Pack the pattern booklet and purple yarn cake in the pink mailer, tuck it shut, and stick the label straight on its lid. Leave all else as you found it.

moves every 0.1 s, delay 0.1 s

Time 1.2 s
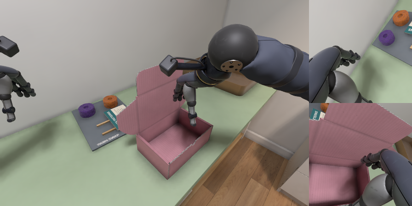C535 R521566334500600500476500597096t515488623i521606624m504606625r487607622l472604602e604545306 L408560333500600500524500403096t515512623i521394624m504394625r487393622l472396602e370553254 E486535

hold
Lt500501499i500498499
Lt500508497i500491496m500495498r500498499
Lt499515492i500484491m500490494r500492495l499495497
Lt501520487i500478485m500481487r500485490l499489492
Lt502517486m500481486r500483488l498482484
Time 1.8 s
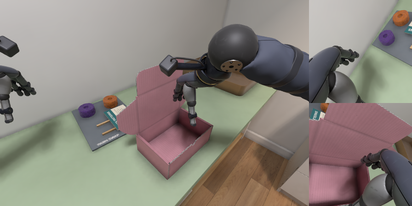C535 R521566334500600500476500597096t515488623i521606624m504606625r487607622l472604602e604545306 L408560333500600500524500403096t515522618i521385620m504387622r487388619l471393601e370553254 E486535

Lt500510491i500490490l499487487
Lt499505494i500495494m500493494r500492494
Lt499501498r500494495l499496495
Lm500499499l499497496
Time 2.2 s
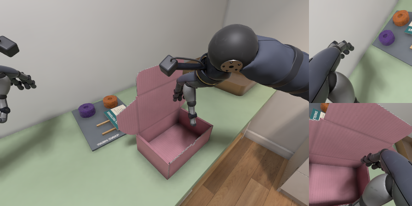C535 R521566334500600500476500597096t515488623i521606624m504606625r487607622l472604602e604545306 L408560333500600500524500403096t515536607i521371608m504370609r487373608l471380589e370553254 E486535

B498500495
Ll499497496 B494500481
B488500464
R503499499 L503498499 B483501449
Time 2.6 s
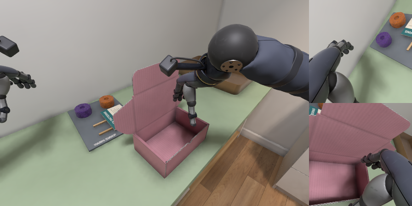C535 R521566334500600500476500597096t515488623i521606624m504606625r487607622l472604602e603545308 L408561333500600500524500403096t515536606i521370607m504369608r487369605l470378587e370553253 E486535

R503499498 L504498499 B479501439
L502499500 B478501436
R500500499 B479501439
B482501447
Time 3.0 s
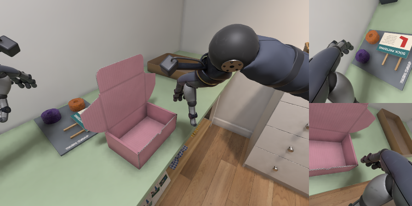C535 R521566334500600500476500597096t515488623i521606624m504606625r487607622l472604602e601545310 L408560333500600500524500403096t515536606i521370607m504369608r487369605l470377586e369553253 E486535

B487501461
B492500479
R498500501 L498501500
R497500501 L497501499
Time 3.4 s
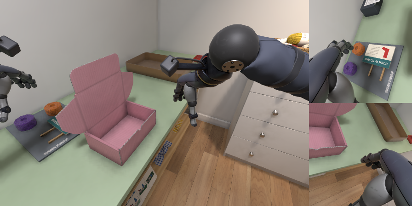C535 R521566334500600500476500597096t515488623i521606624m504606625r487607622l472604602e603545307 L408560333500600500524500403096t515536606i521370607m504369608r487369605l470377586e370553255 E486535

hold
L500500500
hold
hold
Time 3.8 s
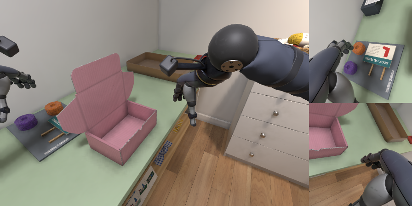C535 R521566334500600500476500597096t515488623i521606624m504606625r487607622l472604602e604545306 L408560333500600500524500403096t515536606i521370607m504369608r487369605l470377586e370553254 E486535

hold
R503500501 L499505506500502500500t500497503i500503503m500504503r500503503l501504505
R508500502 L499511513500505500500t500490509i500512510m500512510r500512510l502511510
R513500503 L499519521500510500500t500489509m500512510r500512510
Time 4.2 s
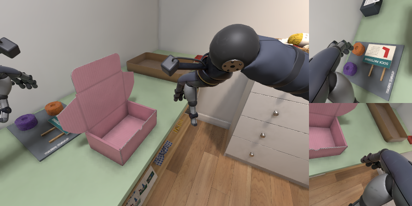C535 R522566335500600500476500597096t515488623i521606624m504606625r487607622l472604602e604545306 L408562335500600500522500402096t515535608i521372608m504372610r487371606l471380590e370553255 E486535

R517500504 L499524527501514500500t500490507i500513509m500512509r500512509
R520500505 L499527529501516500500t500493504i500506504m500506504r500506504
R519500505 L498526528501517500500t500495503i500504503m500504502r500504502
R515500503 L498525526501517500500t500499501i500501500
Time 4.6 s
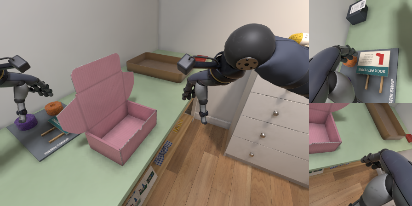C535 R530566337500600500476500597096t515488623i521606624m504606625r487607622l472604602e610547301 L407572346500600500500500400096t515522617i521385619m504385620r487384617l473391599e372559258 E486535

R509500502 L498524525501518500500t500495502i500508503m500505502
R504500501 L498524525501518499500t500503498i500501500m500500501
L498524526502517499500t500498501i500499500m500501500
L498524527502517500500t500489504i500503501m500502500
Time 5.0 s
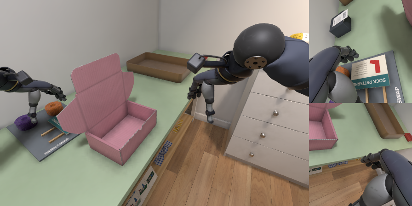C535 R533566337500600500476500597096t515488623i521606624m504606625r487607622l472604602e613548298 L406583358501600501473501404096t515520618i521389620m504387622r487385617l473391599e376564263 E486535

L498525528501517500500t500499500i500498499m500499499
L499525528501516500500t500499500i500501500m500499500
L499525524501513500500t500507498i500496499m500497500
L499519516501509501500t500504499m500499500
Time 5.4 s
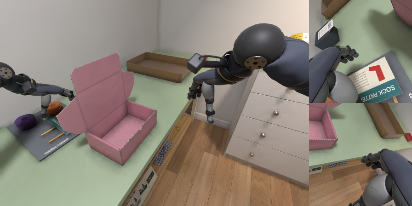C535 R533566337500600500476500597096t515488623i521606624m504606625r487607622l472604602e613548298 L406594370502600501450502413096t515517619i521388620m504387621r487385617l473391599e384568272 E486535

L499512509501505501500
L500505504l499496497
hold
L500500500
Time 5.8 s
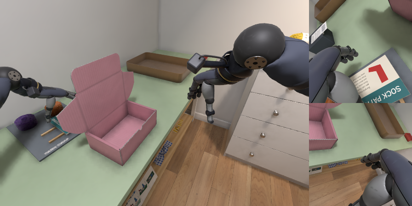C535 R533566337500600500476500597096t515488623i521606624m504606625r487607622l472604602e613548298 L405599373501600502444503417096t515520619i521386620m504386621r487385617l473390598e389569277 E486535

Ll499499499
Lt500498501i500501501r500501501l500501501
L500505500i500502501m500501501
L500511501
L500518501
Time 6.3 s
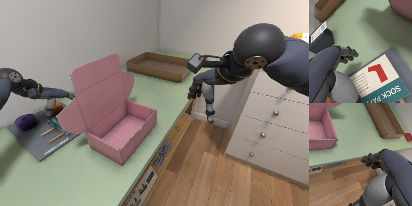C535 R533566337500600500476500597096t515488623i521606624m504606625r487607622l472604602e613548298 L405601374501600502445503417096t515519619i521387620m504386622r488386618l472390598e389569277 E486535

L500523501e500507499
L500522501
L500517500
L501513500
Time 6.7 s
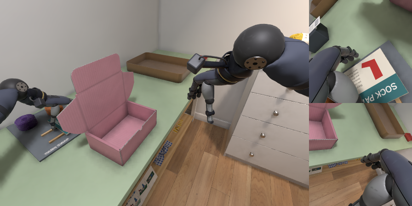C535 R533566337500600500476500597096t515488623i521606624m504606625r487607622l472604602e613548298 L405610374501600502445503417096t515518620i521388621m504387622r488386618l472390598e389573277 E486535

L500508500
hold
L499501500
Lt500496502i500504502m500505502r500504502l500508505
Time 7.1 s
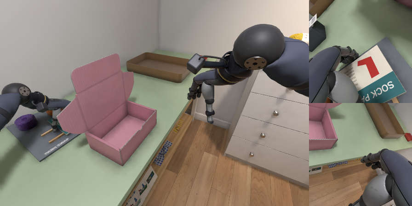C535 R533566337500600500476500597096t515488623i521606624m504606625r487607622l472604602e613548298 L405613374501600502445503417096t515518620i521388621m504387622r488386618l472390598e389575276 E486535

Lt500489505i500511505m500513503r500512504l500512507
Lt500489504i500511504r500512503
Lt500493502i500510503m500510502r500510502l500505503
Lt500494502i500500501m500497500r500502501l500498500
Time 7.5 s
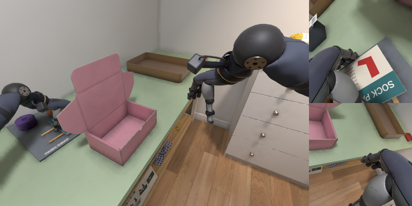C535 R533566337500600500476500597096t515488623i521606624m504606625r487607622l472604602e613548298 L405613374501600502445503417096t515514622i521396624m504396625r488396621l472401605e389575276 E486535

Lt500486504i500501501m500498500
Lt500478505i500505502m500499500
Li500509503m500503501
Lt499481504i500511503m500505501r500503501l500499500
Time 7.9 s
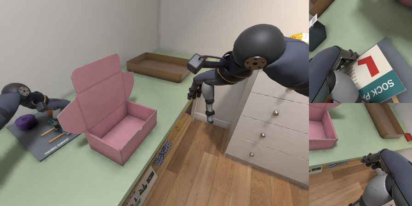C535 R533566337500600500476500597096t515488623i521606624m504606625r487607622l472604602e613548298 L405613374501600502445503417096t516511623i521393624m504394625r487395621l472400605e389575277 E486535

Lt499483504i500512504r500504501
Lm500506501
Lm500505501
Li500511503
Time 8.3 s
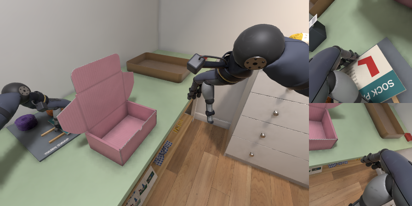C535 R533566337500600500476500597096t515488623i521606624m504606625r487607622l472604602e613548298 L405613374501600502445502417096t515513623i521394624m504395625r487395621l472400604e389575277 E486535

hold
L500499500
L500496500
L500490500
L500482499
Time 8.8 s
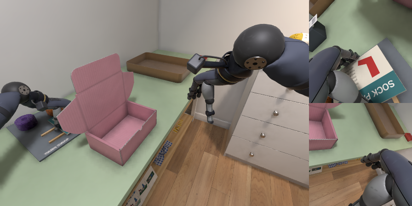C535 R533566337500600500476500597096t515488623i521606624m504606625r487607622l472604602e613548298 L405612374501600502445502417096t515513623i521394624m504395625r487395621l472400604e390574276 E486535

L500474497500499500500
L499468494500497500500
L498460488500494500500
L497455481500491500500
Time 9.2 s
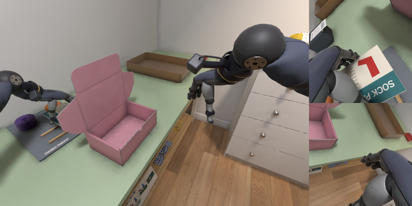C535 R533566337500600500476500597096t515488623i521606624m504606625r487607622l472604602e613548298 L405600372501600502447502415096t515513623i521394624m504395625r487395621l472400604e388570276 E486535

L497454475500489500500e479482480
L499455470500488499500
L501457466500487499500
L503460464499486500500
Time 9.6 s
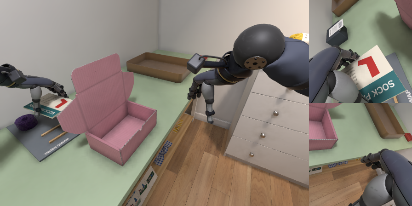C535 R533566337500600500476500597096t515488623i521606624m504606625r487607622l472604602e613548298 L404579361501600503463503407096t515513623i521394624m504395625r487395621l472400604e379563267 E486535

L507462462499485500500
L510464461500485500500
L514466460500484500500
L519469460499483500500e494481488
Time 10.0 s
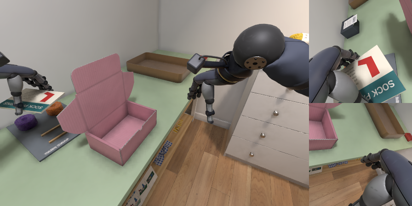C535 R533566337500600500476500597096t515488623i521606624m504606625r487607622l472604602e613548298 L407565346500600504482503402096t515513623i521394624m504395625r487395621l472400604e372557258 E486535

L524472461499483500500
L529476462499482499500
L536481466499482499500
L542486471499482500500e513468513
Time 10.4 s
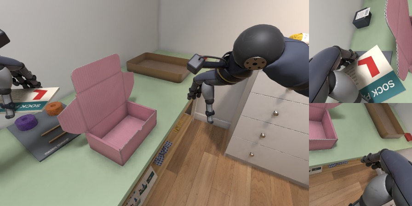C535 R533567337500600500476500597096t515488623i521606624m504606625r487607622l472604602e613548298 L419552326500600504513504401096t515513623i521394624m504395625r487395621l472400604e371550255 E486535

L547493478499482500500e518458514
L550500485499482500500e525454517
L551508495499483500500e533455521
L549515505499483500500e540458524
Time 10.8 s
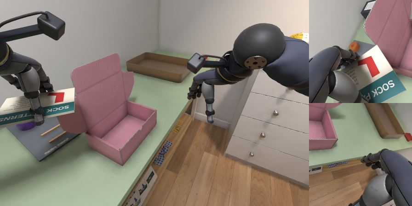C535 R533566337500600500476500597096t515488623i521606624m504606625r487607622l472604602e613548298 L439550318499600503539503408096t515513623i521394624m504395625r487395621l472400604e378533261 E486535

L545521515499482499500e545462524
L541525523500483499500e549466522
L535527529500484500500e550474522
L530528533500484500500t498481504r501503501e548490526
